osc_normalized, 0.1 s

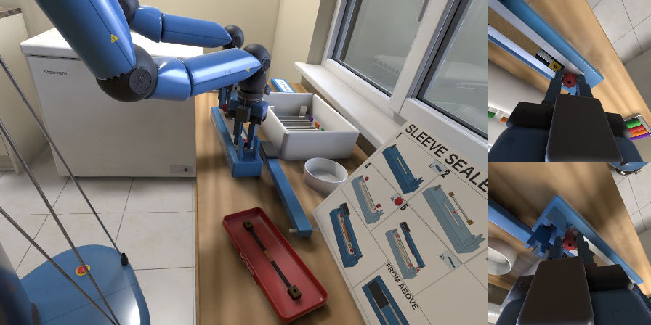R 548 -119 861, 0 0 -100, -57 82 0, 29. L 628 112 862, 0 0 -100, -21 98 0, 30. Base. Camera 114 -689 1255, 52 66 -54, 83 -55 11

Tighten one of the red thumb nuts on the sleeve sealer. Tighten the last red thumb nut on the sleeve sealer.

[0.000, 0.000, 0.000, 0.000, 0.000, 0.000, 0.12, 0.000, 0.000, 0.000, 0.000, 0.000, 0.000, 0.12, 0.000, 0.000, 0.000]
